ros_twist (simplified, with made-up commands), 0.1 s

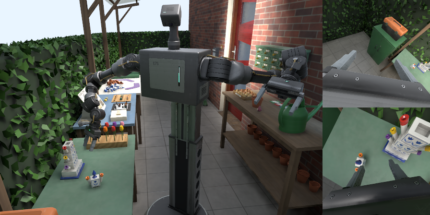R 368 -424 218, 41 -12 -90, -21 -98 3, 70. L 251 524 618, 81 -23 -54, -21 -97 10, 110. Base. Camera 1070 569 890, -79 -51 -35, -54 84 -2

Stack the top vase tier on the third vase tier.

right_twist: {linear: {x: -0.016, y: 0.190, z: -0.132}, angular: {x: -0.05, y: -0.14, z: -0.63}}
right_gripper: {position: 0.070}
left_twist: {linear: {x: 0.000, y: 0.000, z: 0.000}, angular: {x: 0.00, y: 0.00, z: 0.00}}
left_gripper: {position: 0.110}
cmd_vel: {linear: {x: 0.000, y: 0.000}, angular: {z: 0.00}}
